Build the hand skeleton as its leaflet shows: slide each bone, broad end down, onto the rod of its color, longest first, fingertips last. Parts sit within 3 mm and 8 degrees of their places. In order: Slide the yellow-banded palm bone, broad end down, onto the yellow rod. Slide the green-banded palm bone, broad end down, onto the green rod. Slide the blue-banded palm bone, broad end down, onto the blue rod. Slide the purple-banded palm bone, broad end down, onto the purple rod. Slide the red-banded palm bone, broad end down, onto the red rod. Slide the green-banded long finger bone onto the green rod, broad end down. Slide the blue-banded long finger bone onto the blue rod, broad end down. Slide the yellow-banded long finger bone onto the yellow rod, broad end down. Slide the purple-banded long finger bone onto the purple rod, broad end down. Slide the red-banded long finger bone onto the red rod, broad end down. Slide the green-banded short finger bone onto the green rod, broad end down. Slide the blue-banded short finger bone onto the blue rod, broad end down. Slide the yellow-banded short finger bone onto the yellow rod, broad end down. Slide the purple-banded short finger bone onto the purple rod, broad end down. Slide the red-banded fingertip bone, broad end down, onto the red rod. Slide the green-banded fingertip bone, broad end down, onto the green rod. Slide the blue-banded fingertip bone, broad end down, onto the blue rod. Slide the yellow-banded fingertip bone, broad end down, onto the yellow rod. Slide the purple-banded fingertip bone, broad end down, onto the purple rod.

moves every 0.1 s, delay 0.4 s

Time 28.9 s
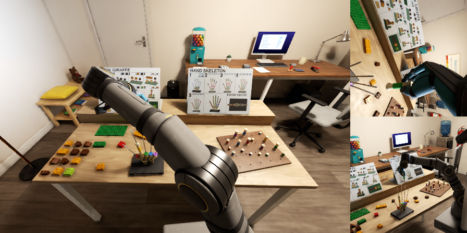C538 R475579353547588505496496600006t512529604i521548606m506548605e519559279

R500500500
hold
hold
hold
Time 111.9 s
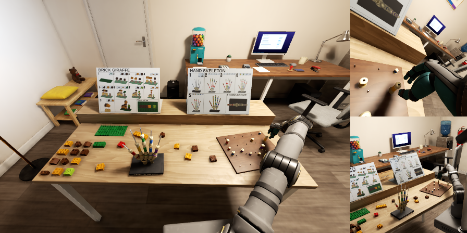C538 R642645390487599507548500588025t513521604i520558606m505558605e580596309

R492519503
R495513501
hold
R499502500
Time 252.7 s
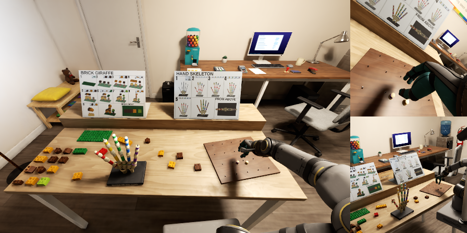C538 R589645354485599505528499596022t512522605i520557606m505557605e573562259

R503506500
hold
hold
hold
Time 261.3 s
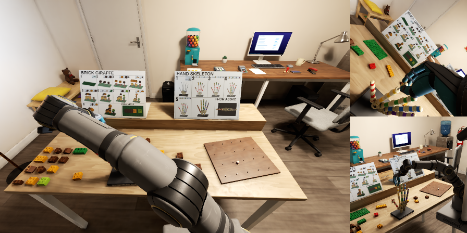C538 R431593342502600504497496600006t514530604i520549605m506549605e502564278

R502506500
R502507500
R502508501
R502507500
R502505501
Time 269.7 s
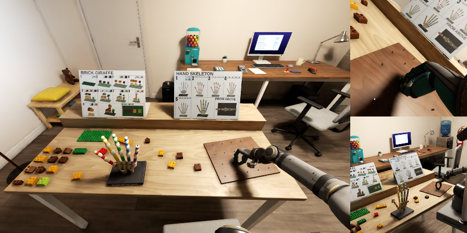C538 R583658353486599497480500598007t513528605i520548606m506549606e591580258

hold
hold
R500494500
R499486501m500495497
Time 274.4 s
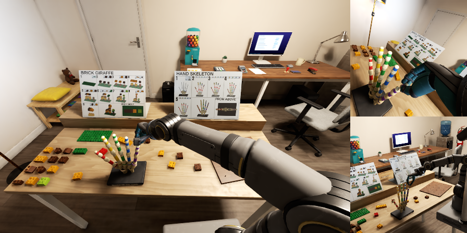C538 R465604342462593499459484590004t513529605i520545605m506548606e549553265

R498507500
R499506500
R499504501
R500502501
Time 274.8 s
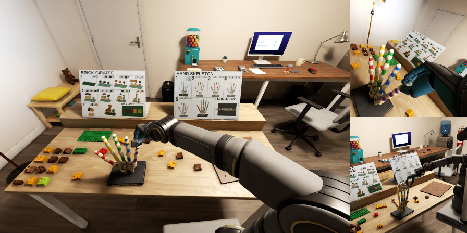C538 R464606343463593500459484590004t513529605i520545605m506548606e548552265

Rt500506498m499494497
hold
hold
Rt500503499m500497499
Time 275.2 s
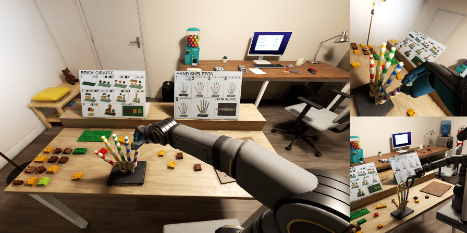C538 R463608342463593500459484590004t513529605i520545605m506548606e547552265

Rt499500500m501500500
Rt500499500i500501500m500501500
Rt500498500i500502500m500502500
Rt500498500i500503500m500503500
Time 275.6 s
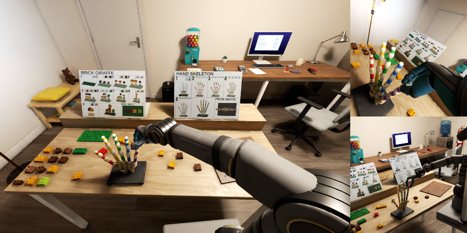C538 R463608343463593500459484590004t513529604i520545605m506548606e547552265

Rt500497500i500504500m500503500
Rt500495500i500508500m500505500
Rt500497500
hold
hold
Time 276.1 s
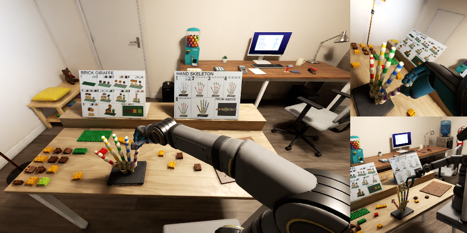C538 R463608343463593499459484590008t513527605i520546605m506550606e547552265

R502495501t500496500i500505500m499504499
R504488501t500490500i500511500m499510499
R507476495t500488500i500513501m500513500e516503496
R510464485t500490500
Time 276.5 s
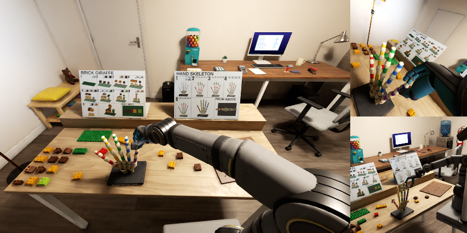C538 R463608343463593500459484590018t513524605i520554605m506555606e547552265

R511457473i500505500m500505500
R511456462
R509462458
R507469460
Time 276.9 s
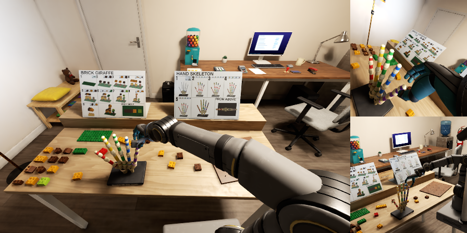C538 R465603342463593500459484590038t513514605i520565605m505565605e551553264

R505477468
R503484478
R502490487
hold
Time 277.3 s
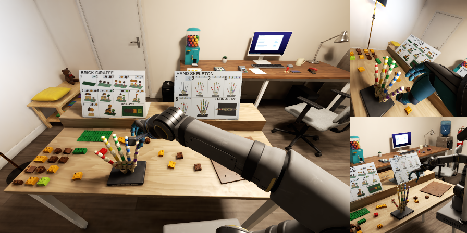C538 R468589329463593500459484590045t513511605i520568605m505568605e560556257

hold
hold
R501500501
hold
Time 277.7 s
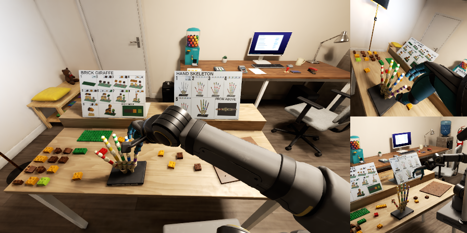C538 R469584322463593500459484590045t513511605i520568605m505568605e563557255

hold
hold
hold
hold
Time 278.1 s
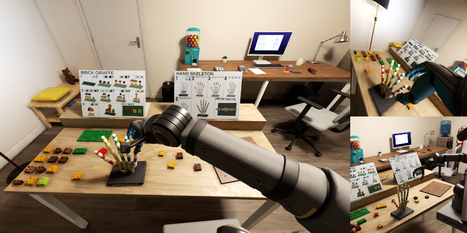C538 R469583321463593500459484590045t513511605i520568605m505568605e563557255

hold
hold
hold
hold
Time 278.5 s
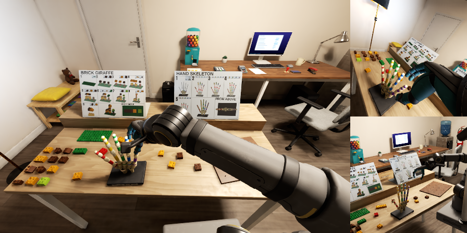C538 R469584321463593499459484590045t513511605i520568605m505568605e563557255

done
